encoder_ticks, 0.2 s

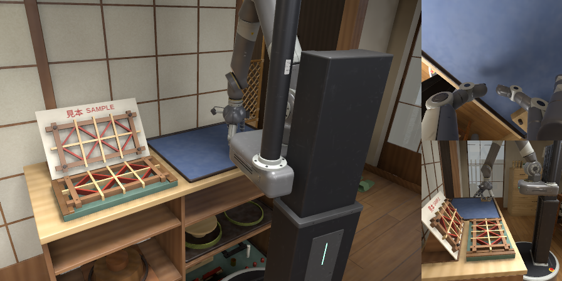R joints -11 24 -11 133 4 25 19, 449 4 878, 3 -1 -100, 84 -55 3, 16, tips 0 -21 158, 30 125 156, 0 18 161, -30 125 156. Torso joints 777. Base. Camera -650 575 1432, 84 -36 -41, -38 -93 3
1926,2322,1928,3564,2090,2335,2259,16,0,-21,158,30,125,156,0,18,161,-30,125,156,777,0,0,2048

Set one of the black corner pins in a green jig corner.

2028,2331,1930,3548,2084,2343,2164,16,0,-21,159,30,126,156,0,19,160,-30,125,156,777,0,0,2048
